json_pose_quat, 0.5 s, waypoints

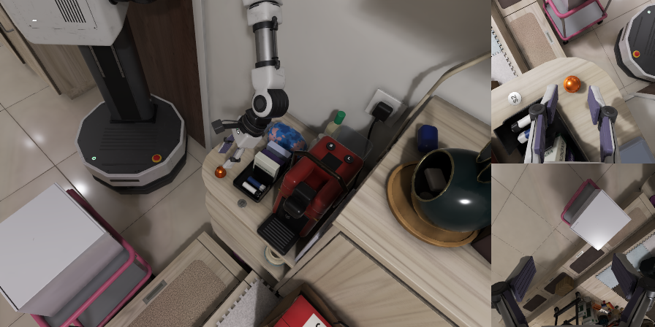R 564 -247 423, 0 0 -100, 0 100 0, 96. L 533 495 86, 12 -47 -88, -97 -26 0, 41. Camera 979 486 794, -51 8 -86, 4 100 6
{"right": {"position": [0.564, -0.247, 0.423], "rotation": [0.001, 0.000, -1.000, 0.001], "gripper": 0.096}, "left": {"position": [0.533, 0.495, 0.086], "rotation": [0.152, 0.770, -0.588, 0.197], "gripper": 0.041}}

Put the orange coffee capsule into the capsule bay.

{"right": {"rotation": [0.000, 0.000, -1.000, 0.000]}, "left": {"position": [0.538, 0.480, 0.034]}}
